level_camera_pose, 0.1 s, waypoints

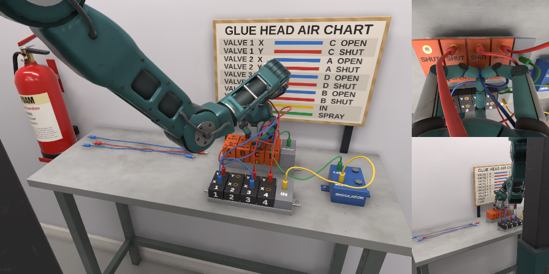R 141 442 747, 15 99 9, 68 -4 -73, 7, tips 0 -13 136, 10 6 136, -10 6 135. Base. Camera 534, -3 48 87, 100 5 0
R535610437515599509568496427007t500500500i500500500m500500500 B500500500

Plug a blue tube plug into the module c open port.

R535611437515599509568496427013t500492501i507504500m493504501
